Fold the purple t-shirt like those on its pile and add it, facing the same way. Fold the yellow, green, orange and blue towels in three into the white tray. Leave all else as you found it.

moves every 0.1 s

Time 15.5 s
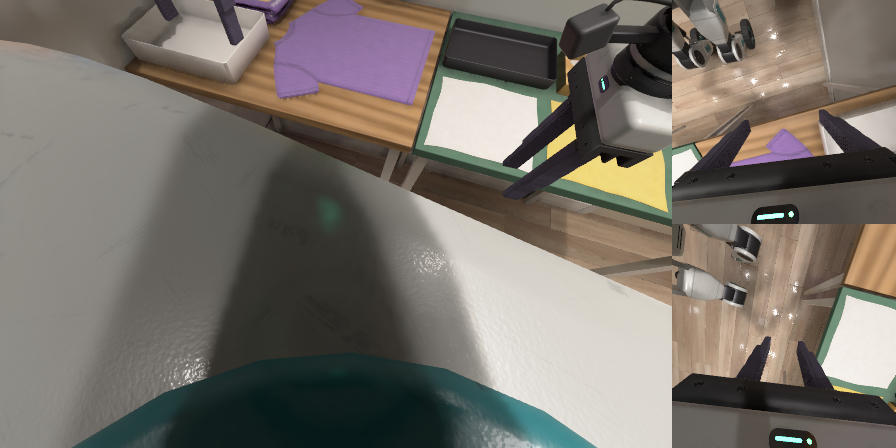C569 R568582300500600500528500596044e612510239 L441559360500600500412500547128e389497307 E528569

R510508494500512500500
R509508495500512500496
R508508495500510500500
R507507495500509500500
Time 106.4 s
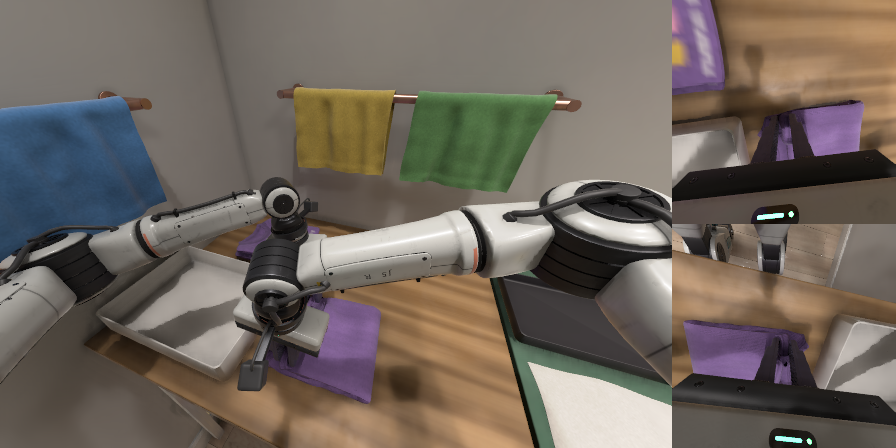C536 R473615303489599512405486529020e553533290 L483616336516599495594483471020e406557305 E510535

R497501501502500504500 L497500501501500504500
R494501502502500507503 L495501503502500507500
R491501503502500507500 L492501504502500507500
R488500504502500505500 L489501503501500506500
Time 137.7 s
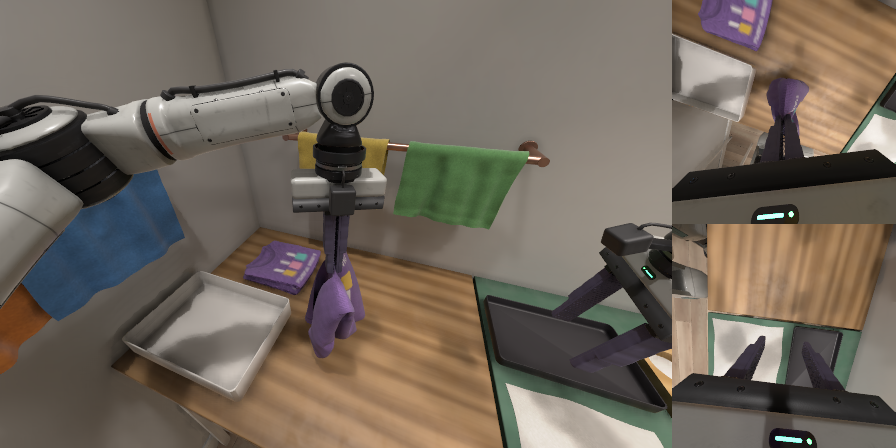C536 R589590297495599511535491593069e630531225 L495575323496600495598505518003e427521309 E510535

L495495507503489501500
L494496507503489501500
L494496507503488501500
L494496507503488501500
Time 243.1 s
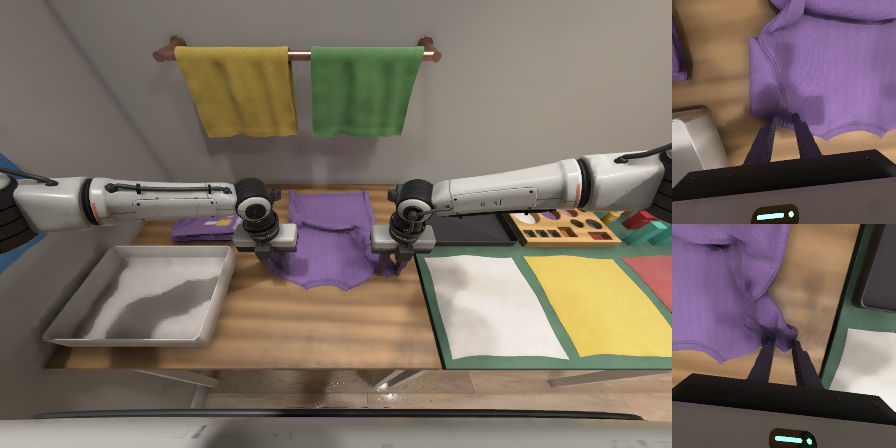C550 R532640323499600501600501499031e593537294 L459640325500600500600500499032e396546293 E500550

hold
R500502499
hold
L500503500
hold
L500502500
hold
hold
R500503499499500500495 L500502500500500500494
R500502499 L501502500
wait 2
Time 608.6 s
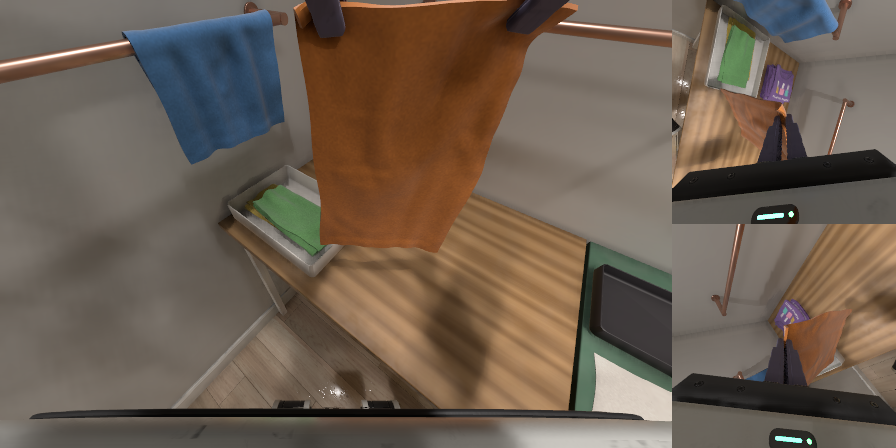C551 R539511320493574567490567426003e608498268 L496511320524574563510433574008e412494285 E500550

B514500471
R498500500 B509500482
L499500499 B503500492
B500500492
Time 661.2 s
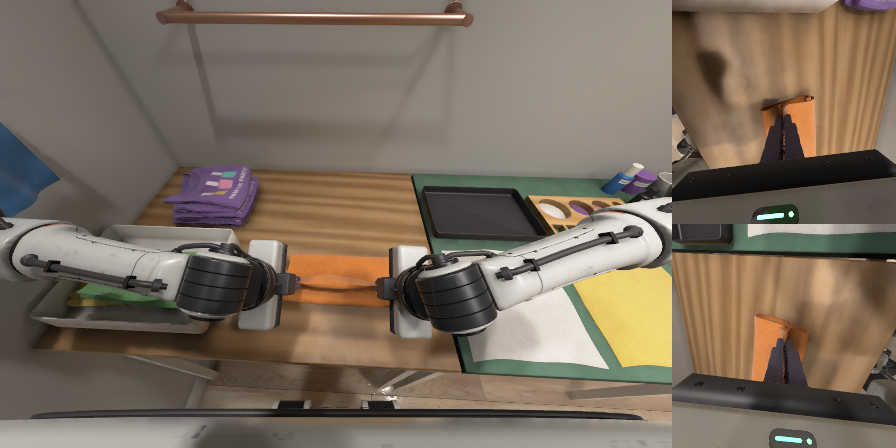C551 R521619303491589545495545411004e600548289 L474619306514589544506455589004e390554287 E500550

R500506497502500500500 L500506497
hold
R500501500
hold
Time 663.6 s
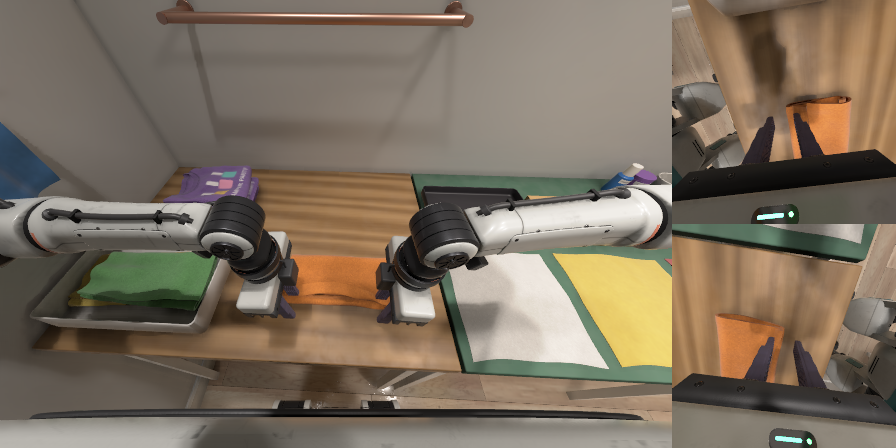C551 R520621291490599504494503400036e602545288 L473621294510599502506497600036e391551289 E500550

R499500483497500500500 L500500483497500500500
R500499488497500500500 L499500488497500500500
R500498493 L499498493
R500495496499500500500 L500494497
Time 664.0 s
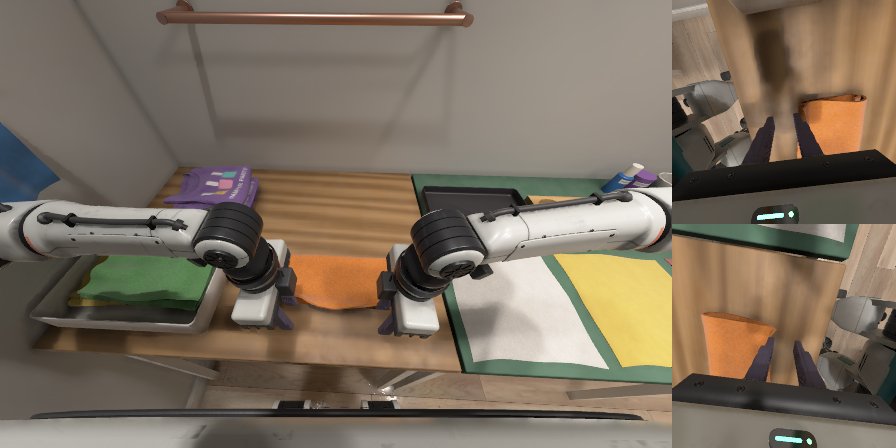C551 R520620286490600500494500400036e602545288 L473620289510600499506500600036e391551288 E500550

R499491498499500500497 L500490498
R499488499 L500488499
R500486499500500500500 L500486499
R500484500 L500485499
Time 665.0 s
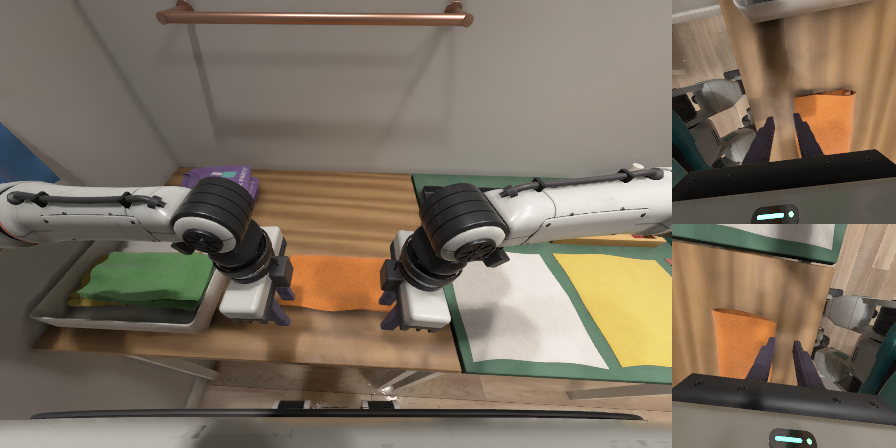C551 R520611286490600500494499400033e602540288 L473611289510600499506500600036e391547289 E500550

R508495505503501499500 L500499504
R517490511505502499503e513488490 L500498508500500500503
R521489513506503499500 L500497509500500501500
R522489513506503499500 L500498509500500501505
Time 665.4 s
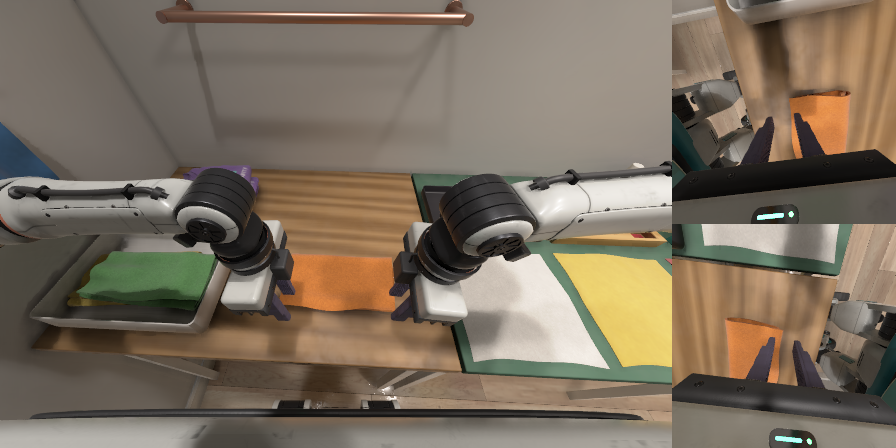C551 R526607290492599507491506401033e607536285 L473610291509600499506500600039e392546290 E500550

R524488514507503498500 L500498509500500501500
R525487516507503498505 L499498509500500501503e502494502
R526487516508504498500 L499498510
R528488517508504498500 L500499510500500501503
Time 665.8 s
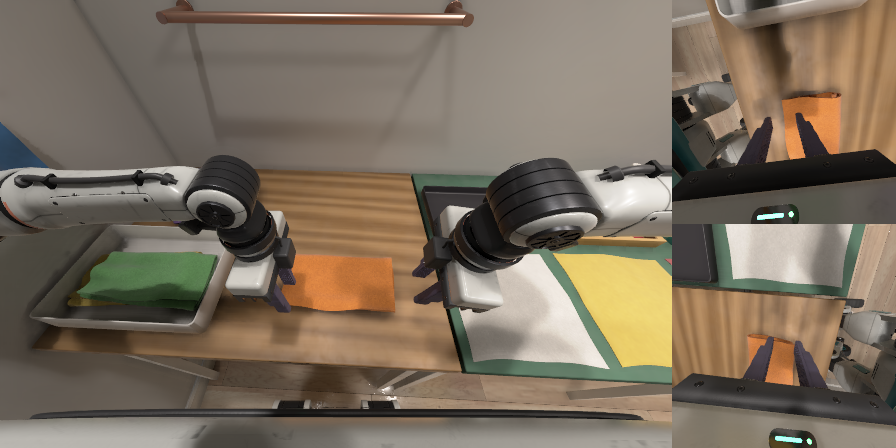C551 R537602297495598518486517402038e616534276 L473609296508600499506501600044e392544290 E500550

R529489517508504498500 L500499510
R530490517508504497500 L500499509500500501500
R531491517508504497500 L500499509
R532491517508504497503 L500500509501500501503
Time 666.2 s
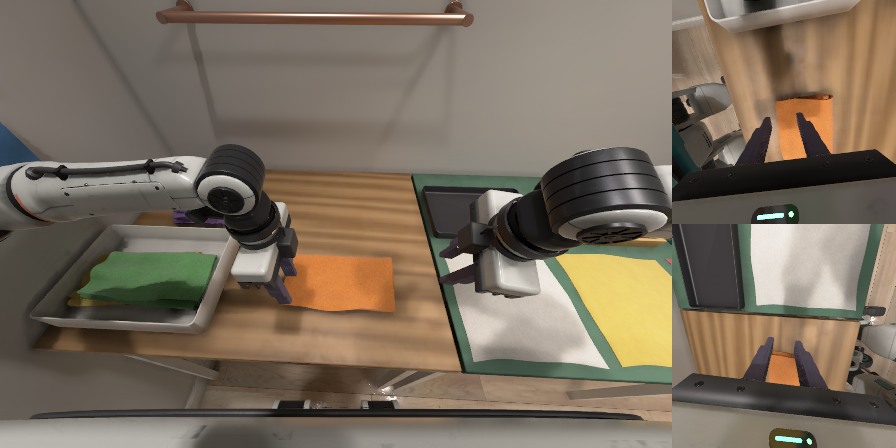C551 R551597304499595530481529406038e624533264 L473609300507600499506501600047e394544291 E500550

R533491517507504497500 L500501509
R533491517506505496500 L500501508500500500500
R533492518506505496500 L500501508
R533493518506505497500 L500501508
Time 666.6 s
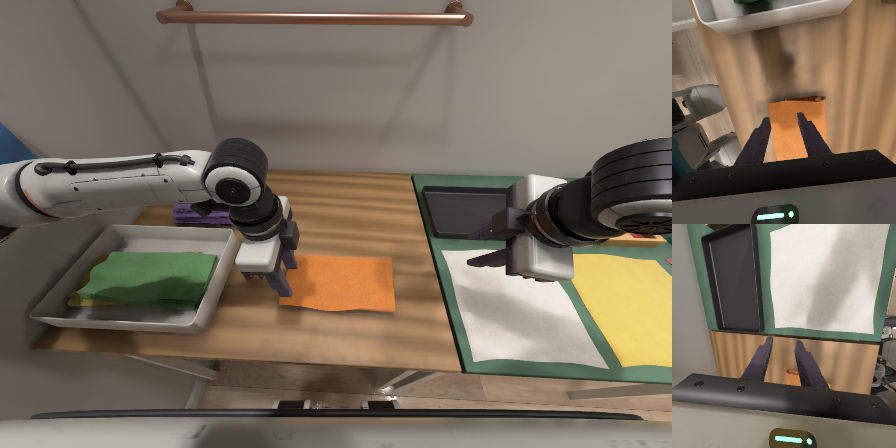C551 R566593312507592539477540411041e629534253 L473609304506600499506501600050e394544292 E500550

R533494516506505497500 L501501507
R533494515506504496500 L501502507500500500503
R532494516506504496500 L500502507
R531494515506504497503 L500502506
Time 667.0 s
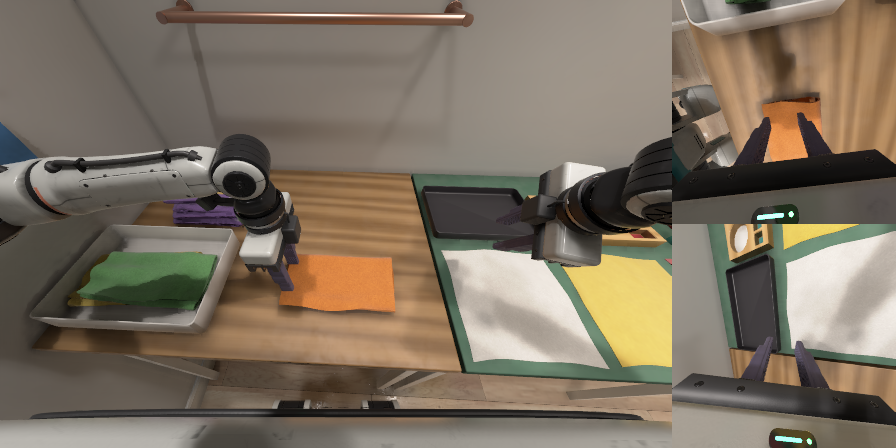C551 R580591319514587547473549417041e632535244 L473610307506600499506501600050e395544292 E500550

R530495514506504497500 L500502505
R529496514505504497500 L500503505
R528497513505504498500 L500503505
R527497512505504498500 L500502504
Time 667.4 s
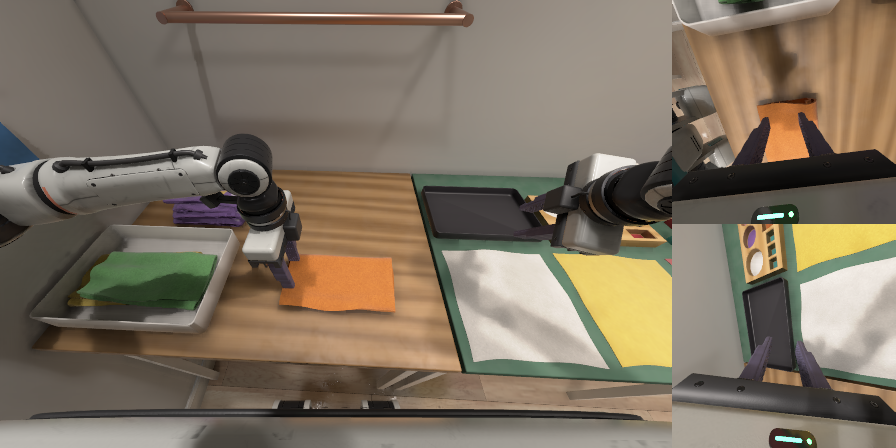C551 R594589325520583552470556423044e633536237 L473611309506600499506501600053e396545292 E500550

R525497511505503497500 L500502503
R522499509504503498500 L500503503500500500503
R513500505502502499500
hold
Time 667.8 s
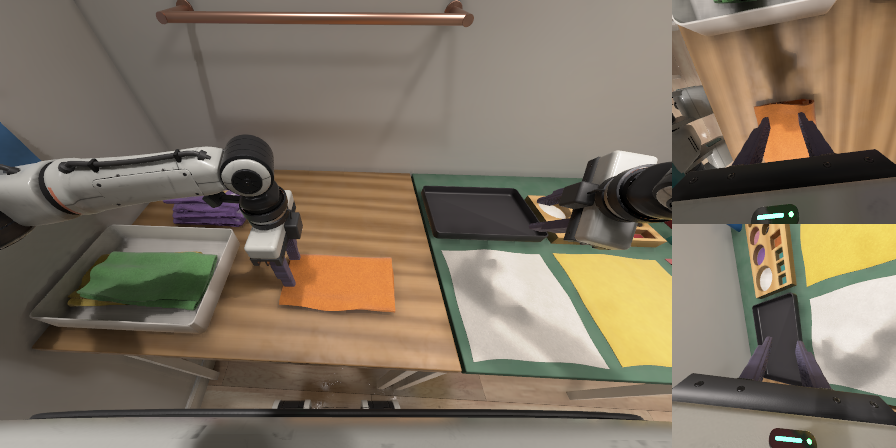C551 R603588329525579556469561427044e634536233 L473612310506600499506501600055e396545292 E500550

hold
R500500500
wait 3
B500500501
R499500501 L501500500 B500500502
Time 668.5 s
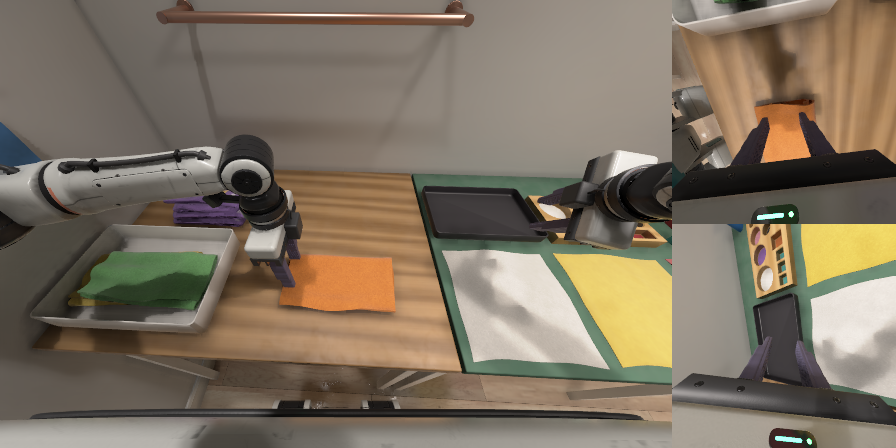C551 R603588329525579556469561427044e634536233 L473612310506600499506501600056e396545293 E500550

R498500502 B500500503
R498500502500499500500 L501500501 B500500505
R498500502 L502500501500501500500 B500500506
R498500502 L503500501 B500500507
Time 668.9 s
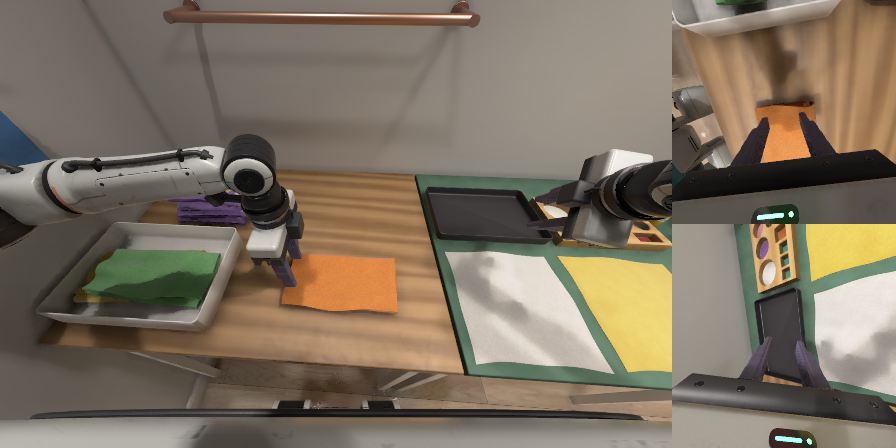C551 R602588330524579556470561427044e634536234 L474612311506600499507501600056e397545293 E500550

R498500502 L504500501500501500500 B500500508
R497500502500499500500 L505500501500501500500 B500500510
R497500502 L505500501500502500500 B500500511
R497500502 L506500501 B500500512
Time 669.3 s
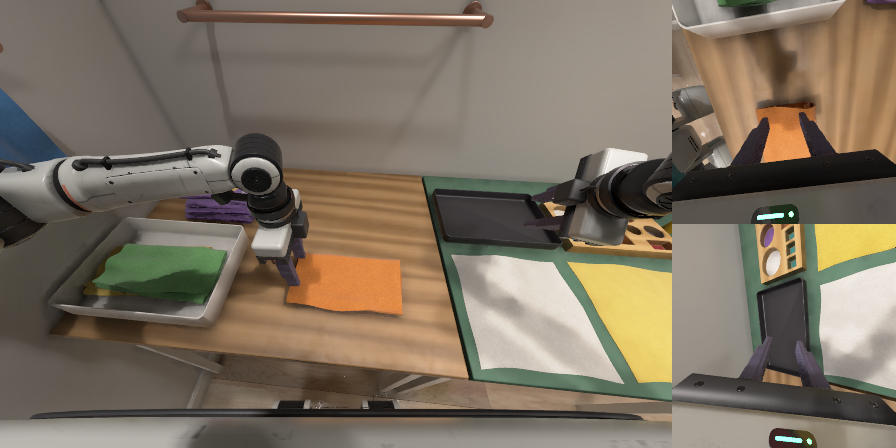C551 R601588331524579556470561427044e634536235 L476612311506600498509501600056e399545294 E500550

R498500502 L507500501501502500500 B500500513
R498500502500499500500 L508500502501502500500 B500500515
R498500502 L508500502500502500500 B500500516
R498500502 L509500502500503500500 B500500516
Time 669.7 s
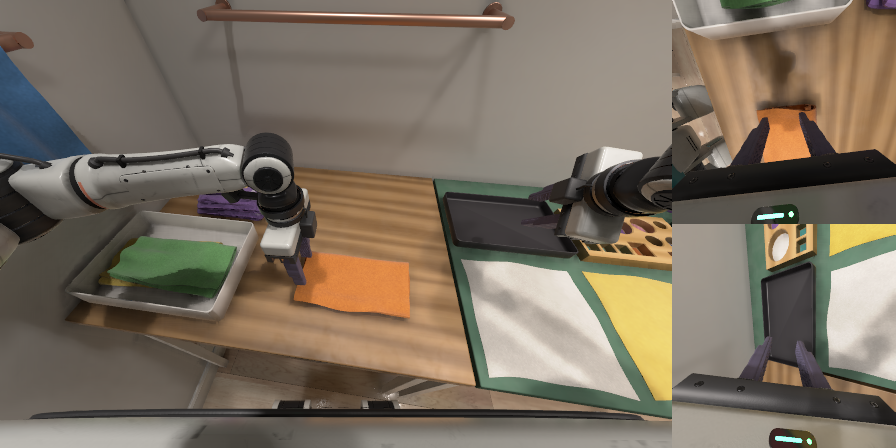C551 R600588332523579556471561426044e633536236 L479612312506600499512500599056e402545296 E500550

L510500502500503500500 B500500517
R498499501 L511500501500503500500 B500500518
R497499502500499500500 L511500501500503499500 B500500519
R498500502 L511500502500504499500 B500500520
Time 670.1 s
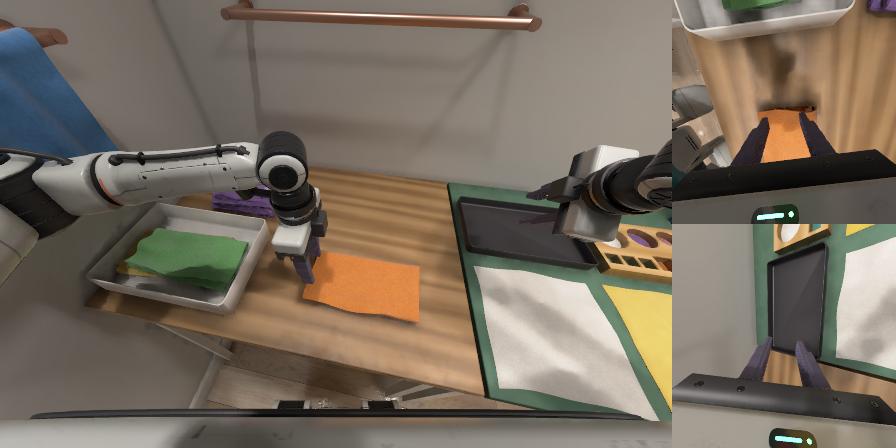C551 R599588332523579557471561426044e633536237 L484612312506600498517500598056e407546298 E500550

R498500501 L513500502500504500500 B500500521
R499500501 L513500501500503500500 B500500522
R499500501 L513500501500504500500 B500500522
R499500501 L514500501500504500500 B500500522
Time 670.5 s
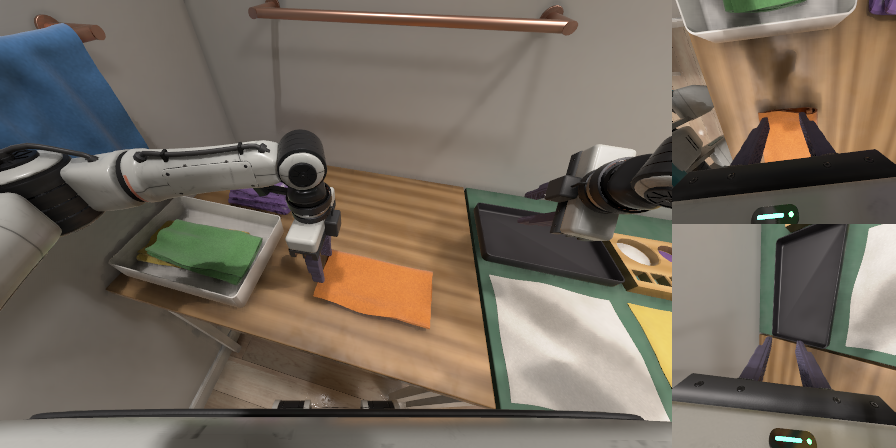C551 R598588333523579557472561426044e633536237 L490612313506600498523501597056e412546300 E500550

L515500501500504500500e515496505 B500500523
R499500501 L515500501500504500500 B500500523
R499500501500499500500 L515500500500504500500 B500500523
L515500499500505500500 B500500524
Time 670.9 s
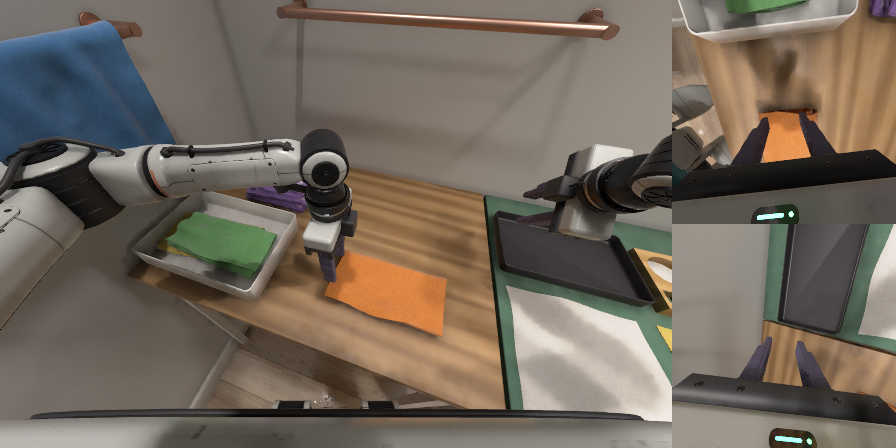C551 R598588333522579557472561426044e633536238 L497612313505600497530501595056e419545302 E500550

R500500500 L515500500501505499500 B500500524
R499500500 L515500500501504499500 B500500524
L516500499500504500500 B500500524
L516500498500505500500 B500500524
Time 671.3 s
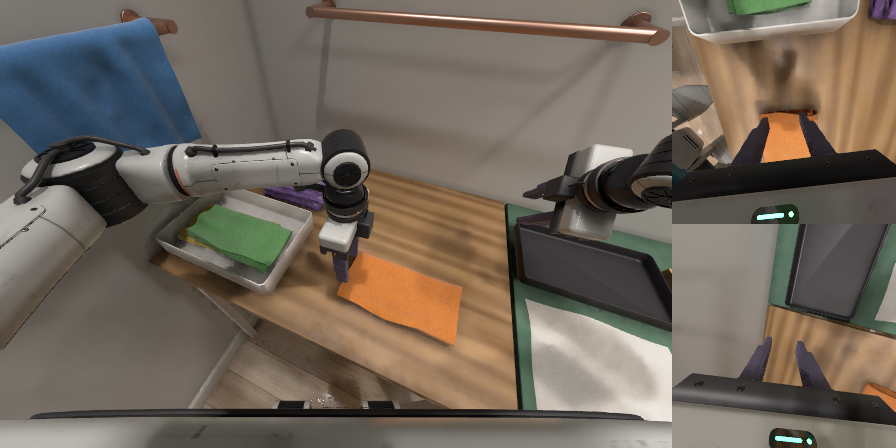C551 R598588333522579557472561426044e633536238 L504612313506600497536501593056e426545303 E500550

L516500499500505500500 B500500524
L515500499500504500500 B500500524
L515500498500504500500 B500500524
L516500498500505500500 B500500523
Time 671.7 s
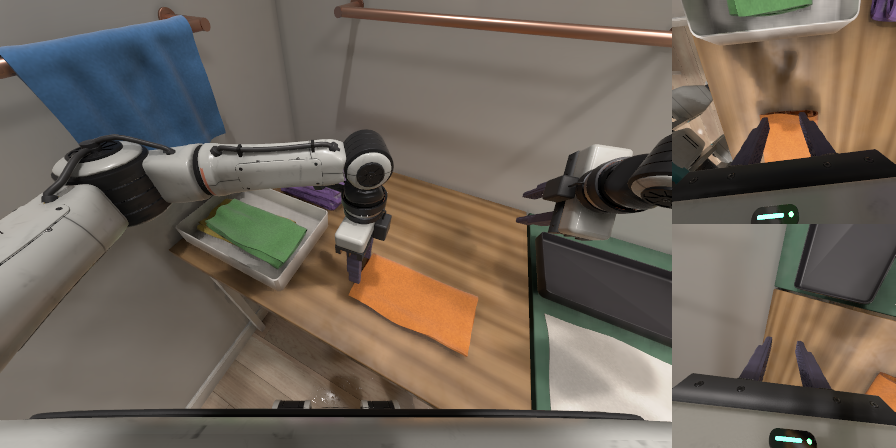C551 R598588333522579557472561426044e633536238 L511612312505600497543501590056e433546304 E500550

R501500500 L516500497500505499500 B500500522
R502500499 L515500497500504499500 B500500522
L515500498501504500500 B500500522
L514500497501504500500 B500500521
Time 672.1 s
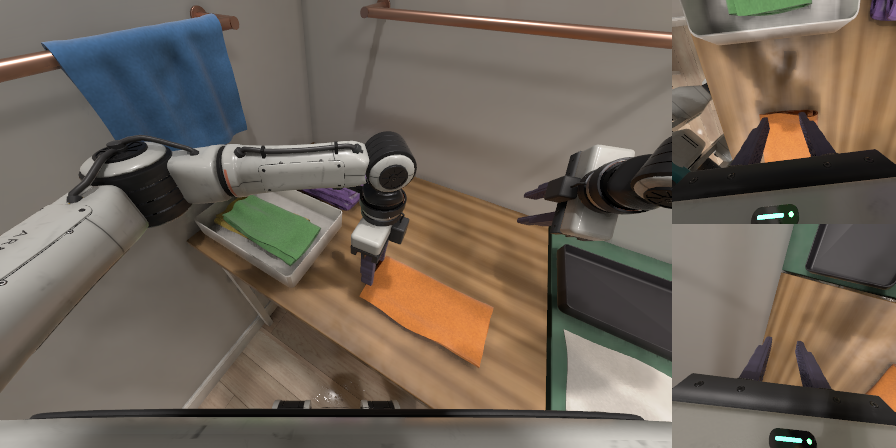C551 R598588333522579557472561426044e633536237 L518612311505600497549500587056e440546304 E500550

R501500499 L514500497500504500500 B500500520
R501500498501501500500 L514500497500504500500 B500500519
R501500499 L513500496500504500500 B500500519
R502500499 L512500496500504500500 B500500518
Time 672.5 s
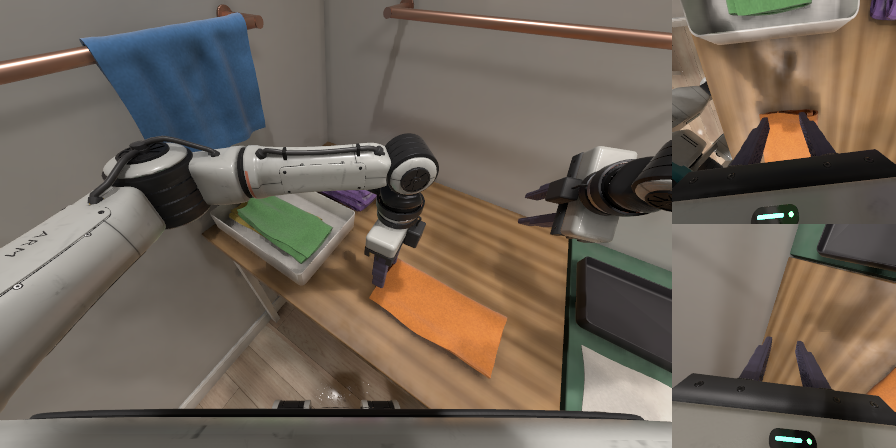C551 R599588333523579557471562427044e633536237 L524612309505600496554501584056e446546303 E500550

R502500499 L511500497500503500500 B500500517
R502500498 L512500496500503499500 B500500515
R502500498 L511500497500503499500 B500500514
R501500498500501500500 L510500497500503500500e510495499 B500500514
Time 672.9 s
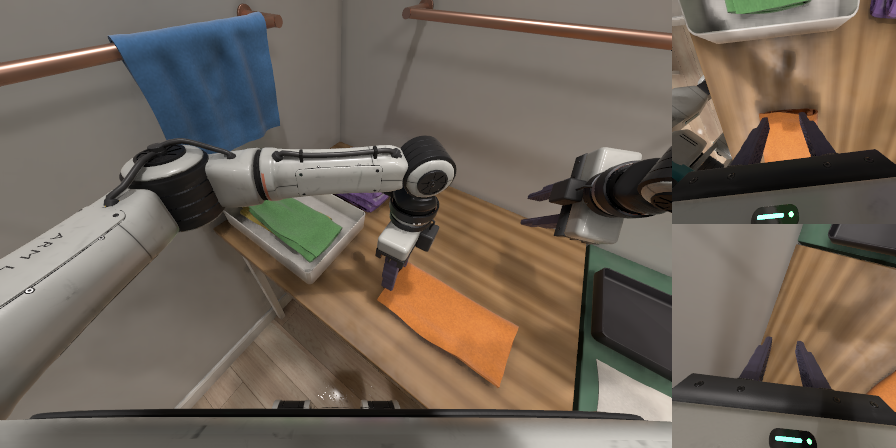C551 R600588332523579557471562427044e633536236 L529612307505600496559501581056e450546302 E500550

R501500499 L509500497500503500500e510494499 B500500513
R502500499 L509499497500503500500e508499498 B500500511
R503500498 L508500497500502500500 B500500510
R503500498500501500500 L507500497500502500500 B500500509
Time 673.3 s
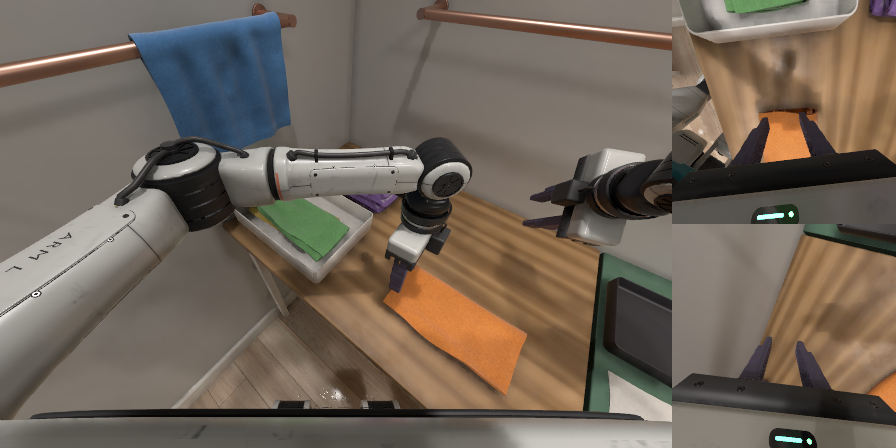C551 R601588331524579557471562427044e633536235 L532612306504600495562501579056e455545302 E500550

R502500498 L506500498500502500500 B500500508
R502500498 L506500498501502500500 B500500506
R502500498 L505500498 B500500505
R502500498 L504500498500501500500 B500500504
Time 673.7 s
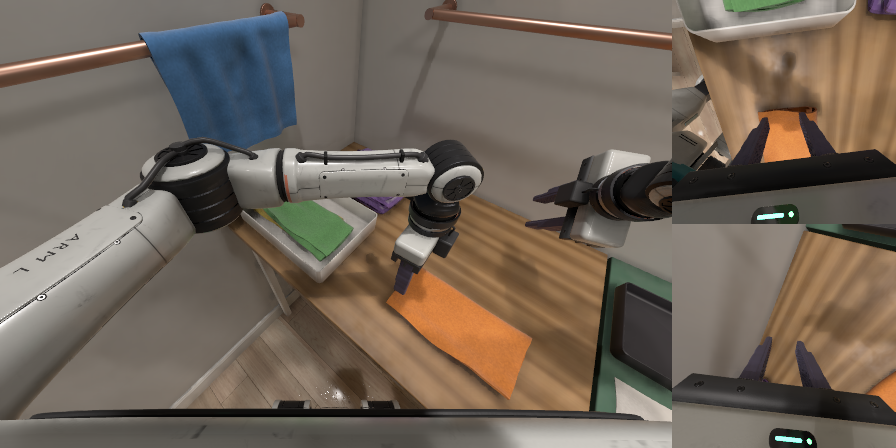C551 R601588330524579557470562427044e634536234 L535612305504600496564500577056e457545301 E500550

R502500498499501500500 L503500499
R503500498 L503500499500501500500
R503500498500501500500 L502500499
L501500499
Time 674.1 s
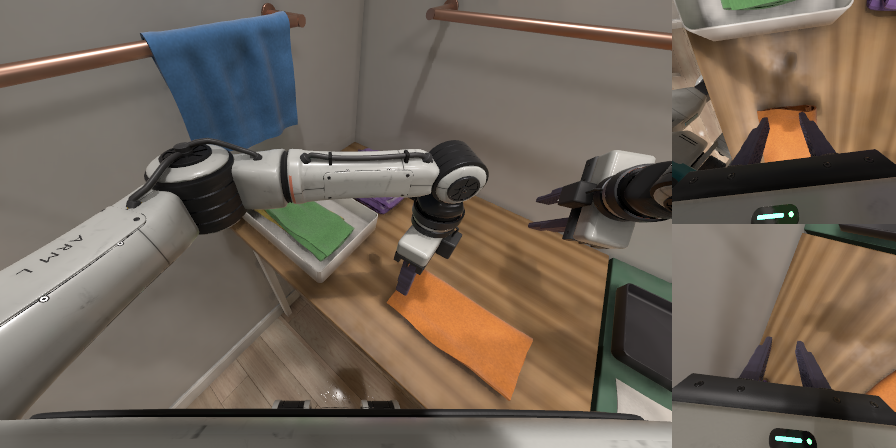C551 R603588329525579556469561427044e634536234 L536612305504600496565501576056e458545300 E500550

hold
hold
L502502499
L504505499500501500500
L506507499
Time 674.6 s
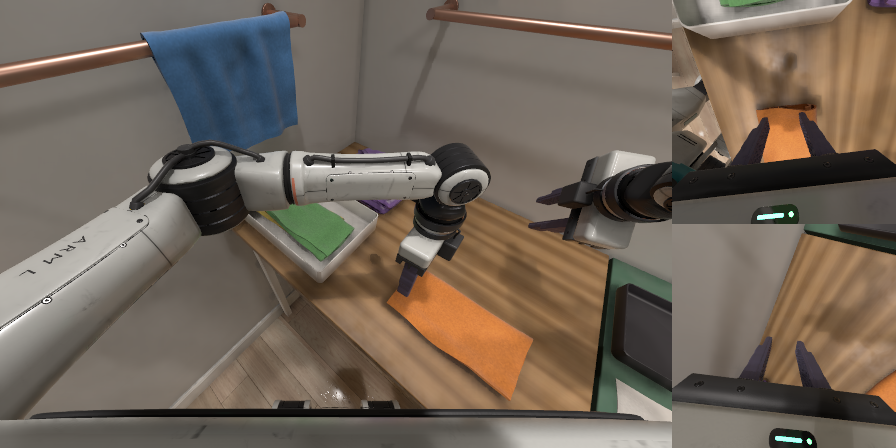C551 R603588329525579556469561427044e634536233 L537613304504600496565501576056e459545300 E500550

L505507499500501499500
L504507499500502499500
L502508499
L502509499
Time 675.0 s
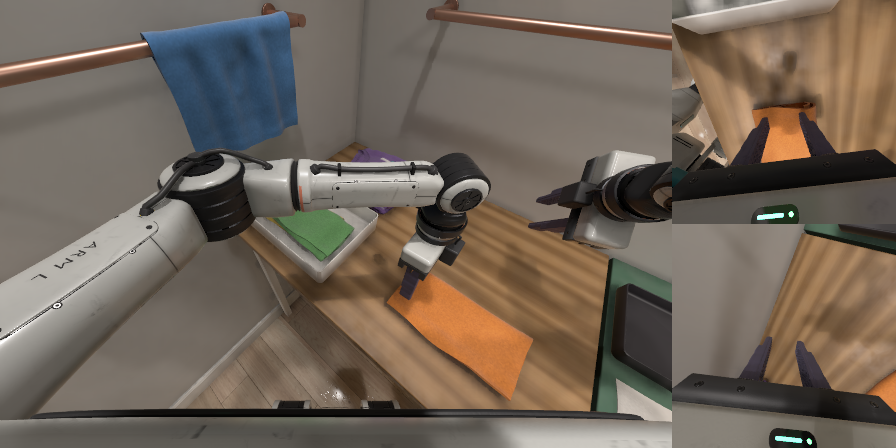C551 R603588329525579556469561427044e634536233 L538617304505600495567500575056e461547299 E500550

L501509499
L500509500
L500508500
L500508500
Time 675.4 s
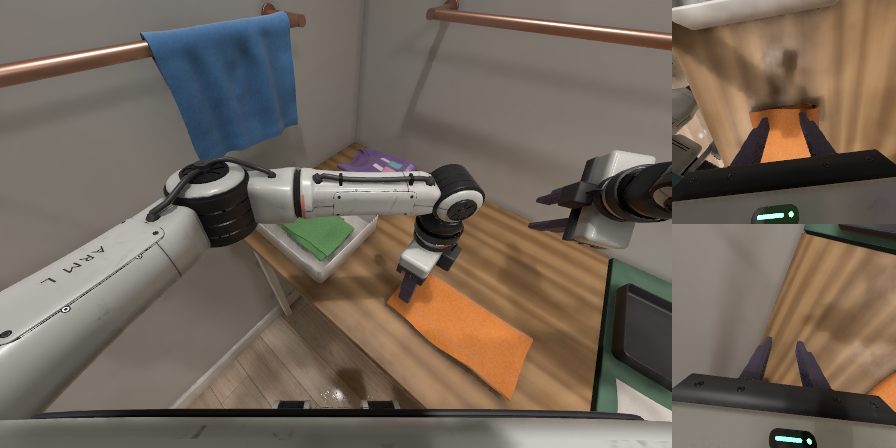C551 R603588329525579556469561427044e634536233 L539621304505600495566500575056e461549299 E500550

L500507500
L500504500500500499497
L500502500500500499496
L500501500500500500509
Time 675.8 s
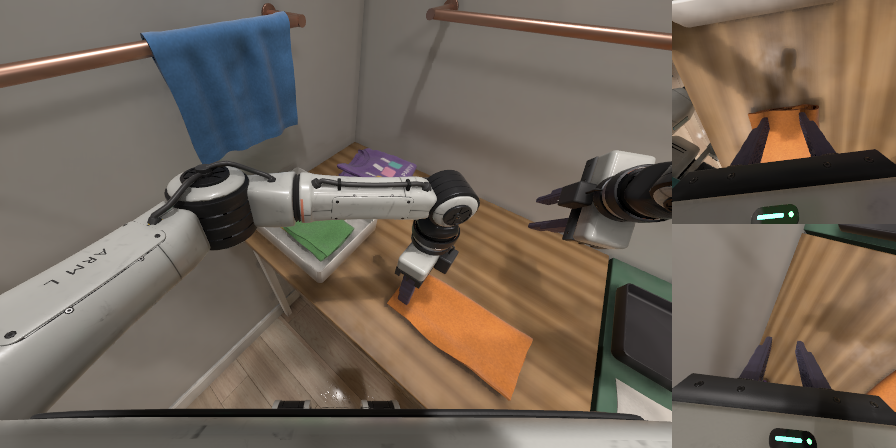C551 R603588329525579556469561427044e634536234 L539622304506600496566499575055e460550299 E500550

hold
hold
hold
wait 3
L500502500
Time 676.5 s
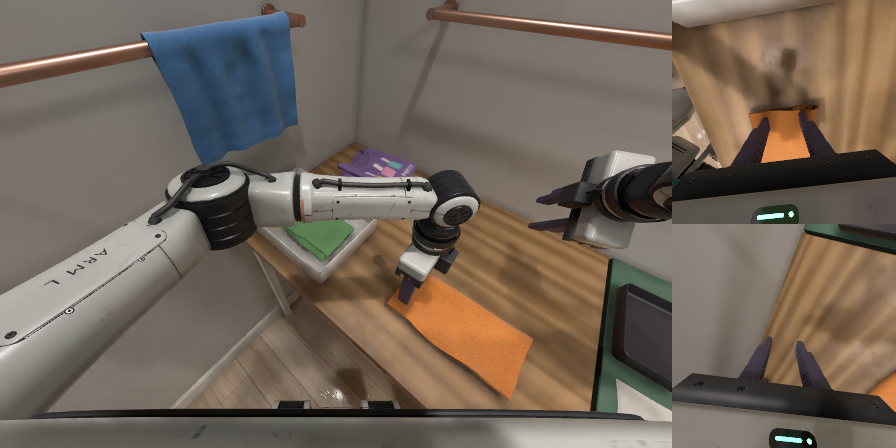C551 R603588329525579556469561427044e634536234 L539622304505600496566500575054e461550299 E500550

hold
L500502500
hold
L500502500
hold
hold
L500502500
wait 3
L500502500500500500494
hold
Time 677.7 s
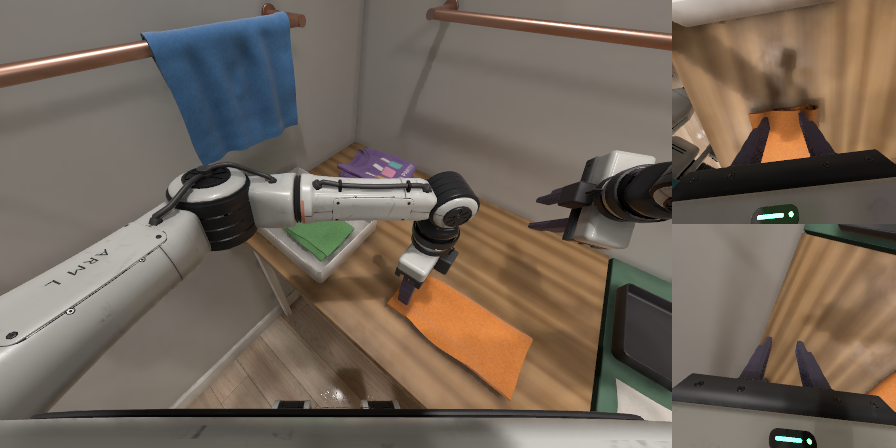C551 R603588329525579556469561427044e634536234 L539623304506600496567499575054e461551299 E500550

hold
hold
L500502500
hold
L500502500500500500495
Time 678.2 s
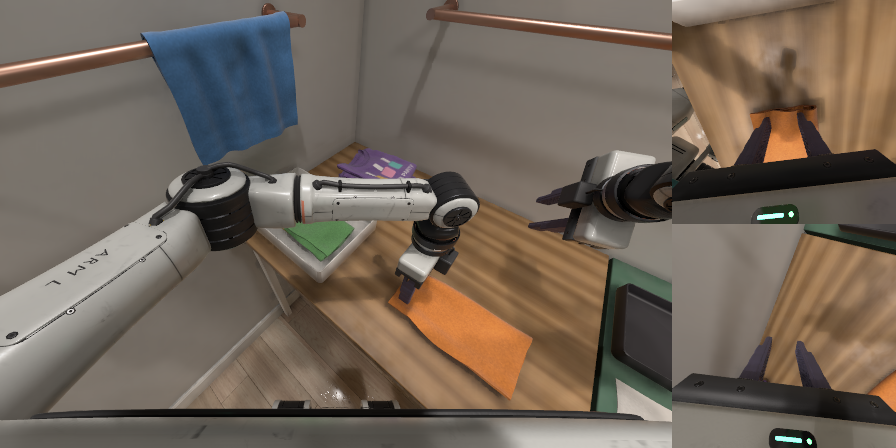C551 R603588329525579556469561427044e634536234 L539623304506600496567499575049e461551299 E500550

hold
hold
hold
L500503500499500500494
hold
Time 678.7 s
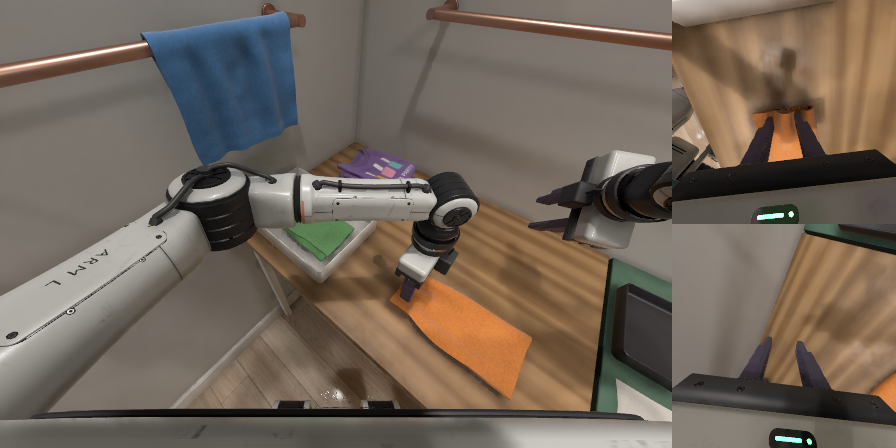C551 R603588329525579556469561427044e634536234 L539623304506600496567499575038e461551299 E500550

hold
L500502500
L500502500500500501495
hold
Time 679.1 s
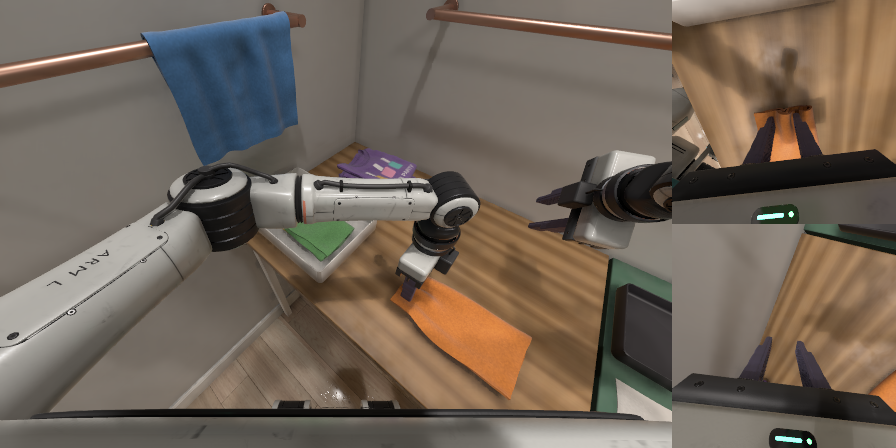C551 R603588329525579556469561427044e634536234 L539623304505600495567500575034e461551299 E500550

L499503500500500500500
hold
L500502500500500500494
L500503500
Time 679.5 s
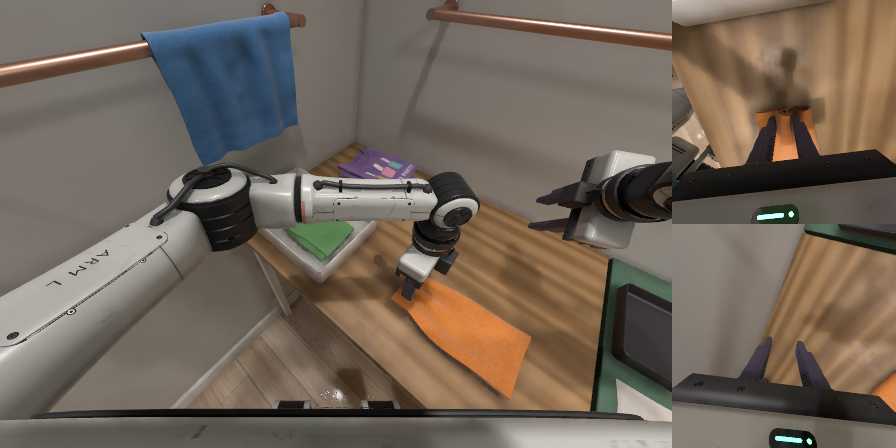C551 R603588329525579556469561427044e634536234 L539623304506600496567499575028e461551299 E500550

hold
hold
L499503500500500500495
hold
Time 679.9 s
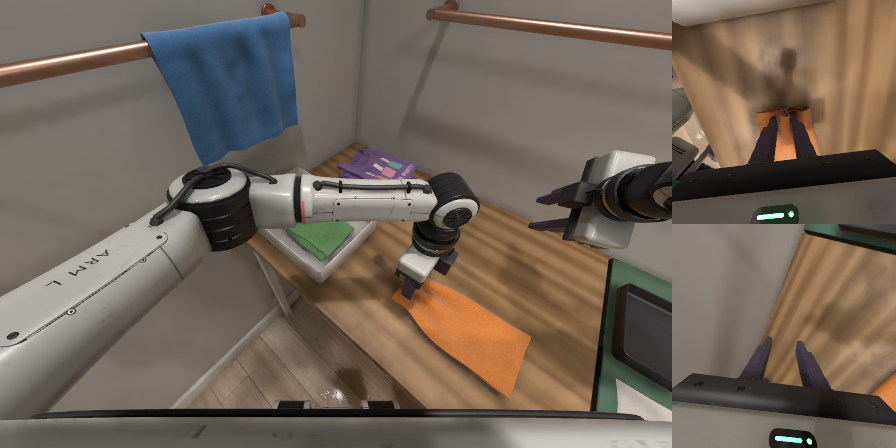C551 R603588329525579556469561427044e634536234 L539623304506600496567499575024e461551299 E500550

hold
hold
L500503500499500501493
hold
L499503500500500500500
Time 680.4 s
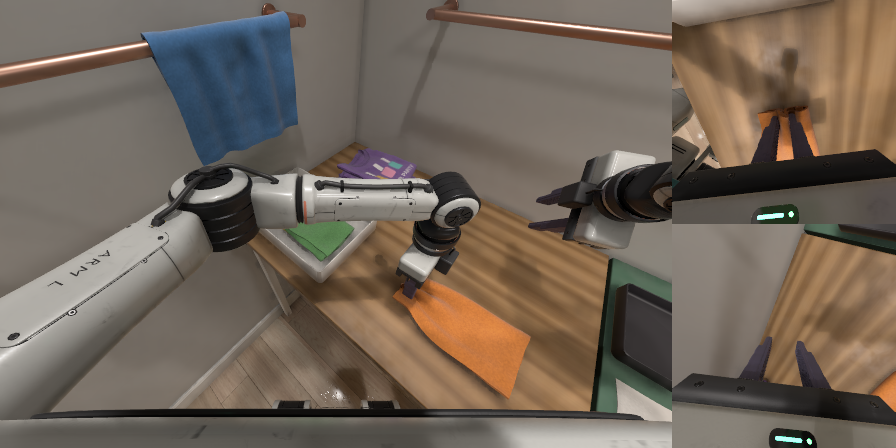C551 R603588329525579556469561427044e634536234 L539623304505600495567500574019e461551298 E500550

hold
L499504500500500500494
hold
hold
L499503500
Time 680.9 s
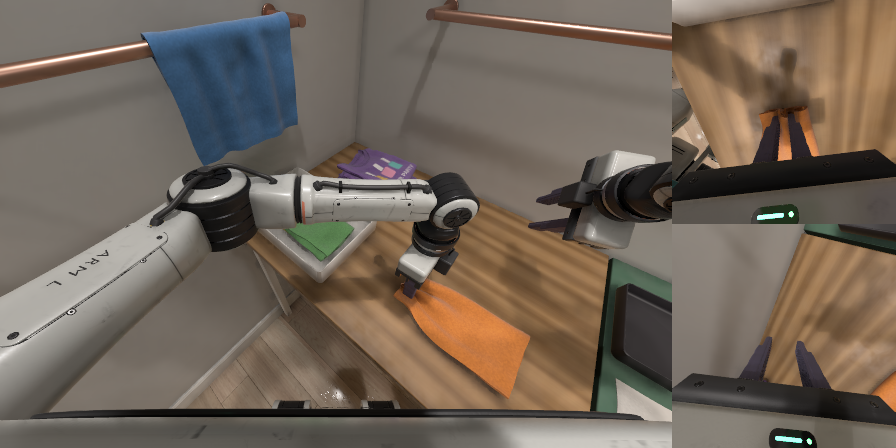C551 R603588329525579556469561427044e634536234 L539623304506600496567499574016e461551299 E500550

L499503500499500501492
L499503500499500500492
L499504500500500500497
hold
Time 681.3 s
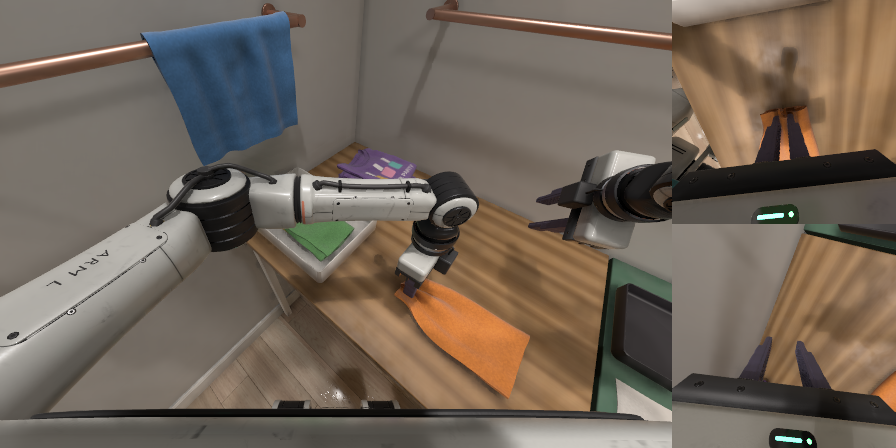C551 R603588329525579556469561427044e634536234 L539623304506600496567499574013e461551299 E500550

L499503500500500501494
L499504500
hold
hold
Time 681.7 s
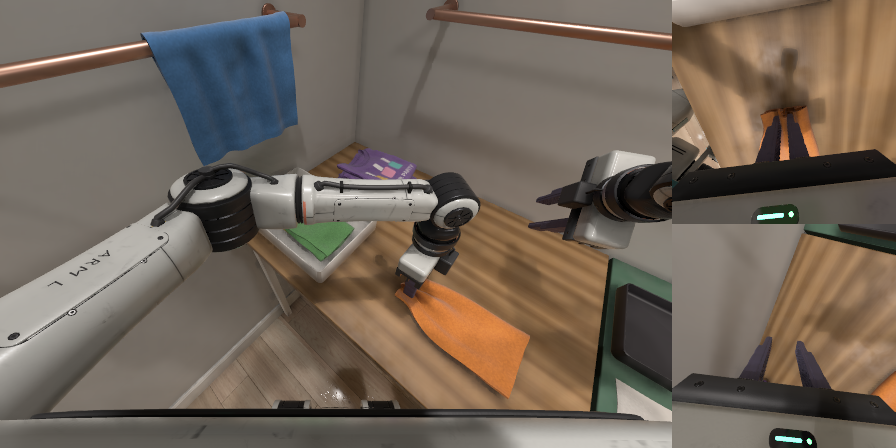C551 R603588329525579556469561427044e634536234 L539623304505600496567500574012e461551298 E500550

L499504500500499500494
L499504500500499500494
hold
hold
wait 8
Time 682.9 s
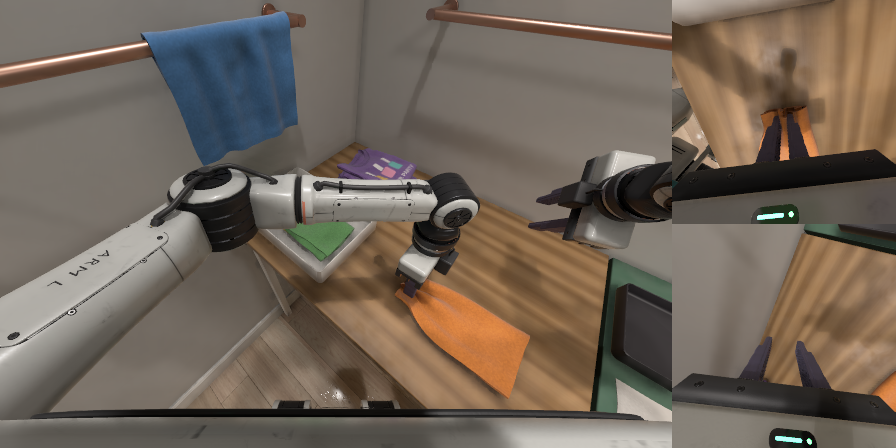C551 R603588329525579556469561427044e634536234 L539623304506600496567499575011e461551299 E500550

L498498500500500501500
L497492501500500502500
L497488502501500502500
L497485503501500502500
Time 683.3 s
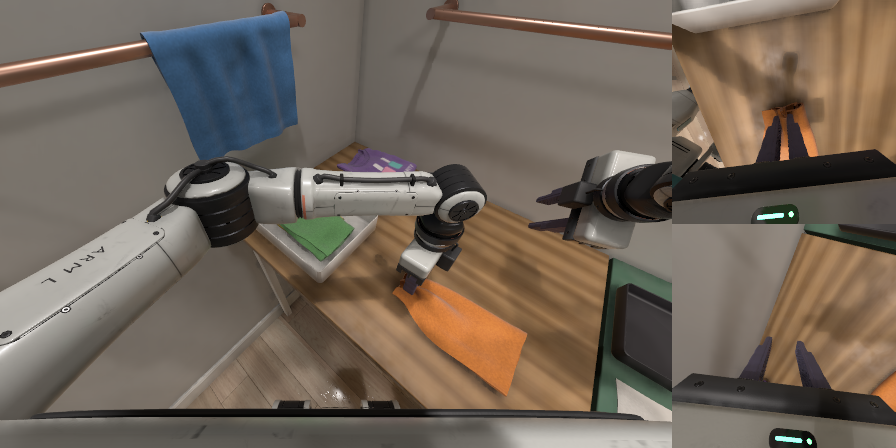C551 R603588329525579556469561427044e634536233 L538619304503600497567500574011e461549299 E500550

L495485503501500503500
L495485504502500503500
L494485505502500503500
R500500500 L493486506502500503500
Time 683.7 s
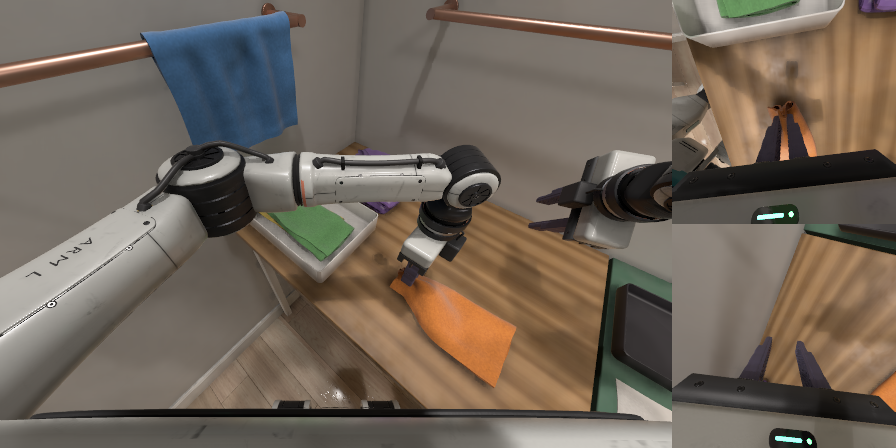C551 R603588329525579556469561427044e634536234 L536612306499600500567501574011e461545299 E500550

L491487508502500503500
L490486509503500503500
L489486510503500503500
L488486510503500504500
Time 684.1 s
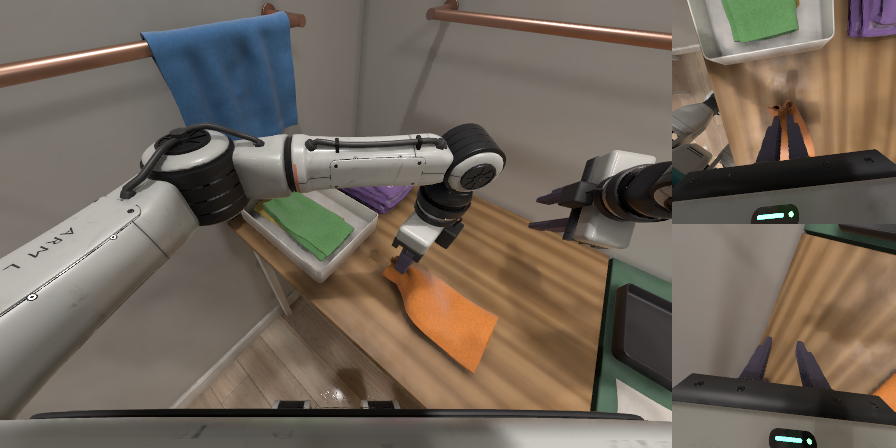C551 R603588329525579556469561427044e634536234 L531606310494600504567501574011e460541300 E500550

L488486510503500504500
L488486510503500503500
L488486510502500503500
L487486510502500503500
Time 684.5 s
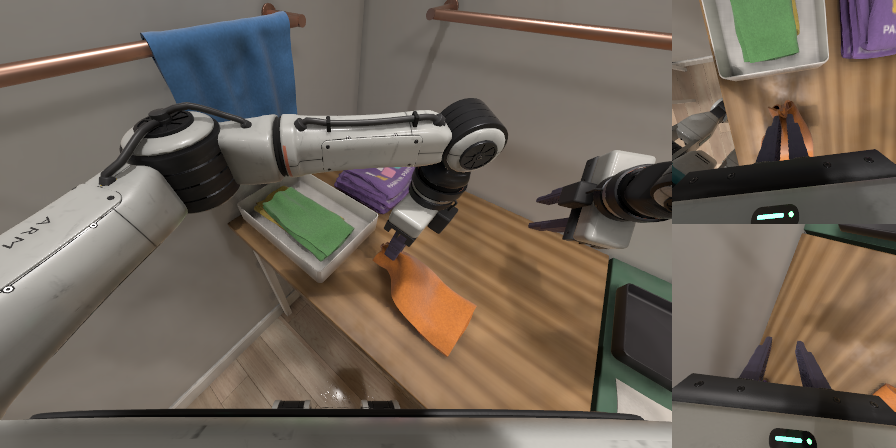C551 R603588329525579556469561427044e634536233 L526601314490599508567501574011e458536301 E500550

L488485510502500503500
L487485510502500503500e494487501
L486485511502500503500e493487501
L486486511502500503500e494490501
